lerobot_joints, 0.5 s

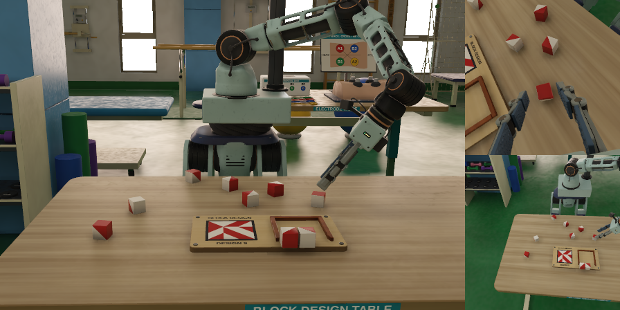R joints -71 71 -53 82 29 77 125, 424 212 76, -19 -54 -82, -94 33 0, 56. Torso joints 376. Base. Camera 1600 -66 446, -97 3 -26, 3 100 1
{"j1.pos": -70.8, "j2.pos": 70.7, "j3.pos": -53.4, "j4.pos": 82.1, "j5.pos": 28.7, "j6.pos": 76.5, "j7.pos": 125.5, "grip.pos": 41, "t1.pos": 376.1, "forward.pos": 0.0, "left.pos": 0.0, "turn_left.pos": 0.0}

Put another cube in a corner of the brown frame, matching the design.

{"j1.pos": -70.4, "j2.pos": 71.5, "j3.pos": -52.8, "j4.pos": 81.9, "j5.pos": 29.1, "j6.pos": 75.8, "j7.pos": 125.6, "grip.pos": 41, "t1.pos": 376.0, "forward.pos": 0.0, "left.pos": 0.0, "turn_left.pos": 0.0}
